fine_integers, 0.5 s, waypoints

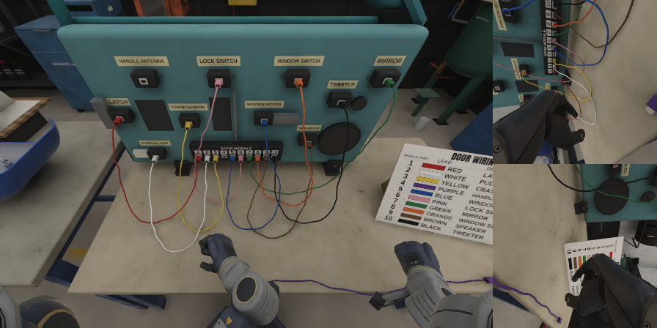R 269 -466 119, 2 -70 -71, 100 3 -1, 14, tips 15 26 124, 15 67 125, 6 44 74, -10 40 66, -21 39 59. L 290 114 119, 3 71 -71, -100 4 -1, 14, tips 15 -26 125, 15 -67 126, 6 -43 74, -10 -40 66, -21 -39 59. Base. Head 0 48. Camera 109 -1 710, 67 0 -74, 0 -100 0
26908,-46624,11881,17322,17935,-7167,1387,1484,2635,12402,1530,6668,12512,619,4376,7411,-981,4044,6629,-2148,3865,5932,29006,11393,11874,-17227,17815,7094,1400,1519,-2619,12462,1520,-6722,12561,627,-4316,7381,-971,-3987,6574,-2146,-3883,5938,0,0,0,6,8383

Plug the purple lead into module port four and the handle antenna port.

25690,-65776,8877,17559,17639,-7270,1394,1497,2630,12401,1513,6696,12511,614,4357,7378,-983,4047,6644,-2097,3869,5856,25574,8537,8836,-17639,17567,7232,1415,1530,-2599,12465,1503,-6690,12556,621,-4320,7396,-976,-3984,6567,-2127,-3877,5940,14,-4,-2,35,8373
